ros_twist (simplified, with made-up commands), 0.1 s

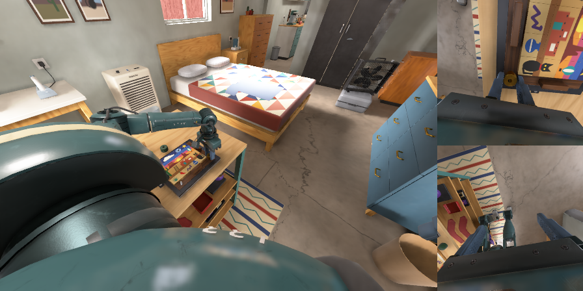R 356 -216 319, 0 0 -100, 0 -100 0, 110. L 430 385 54, 0 -1 -100, 12 99 -1, 27. Base. Head 39 44. Camera 93 52 572, 56 46 -69, 64 -77 0

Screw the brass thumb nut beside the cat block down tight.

right_twist: {linear: {x: 0.000, y: 0.000, z: 0.000}, angular: {x: 0.00, y: 0.00, z: 0.00}}
right_gripper: {position: 0.110}
left_twist: {linear: {x: 0.000, y: 0.000, z: 0.000}, angular: {x: 0.00, y: 0.00, z: 2.18}}
left_gripper: {position: 0.042}
cmd_vel: {linear: {x: 0.000, y: 0.000}, angular: {z: 0.00}}
head: {pan: 0.00, tilt: 0.00}
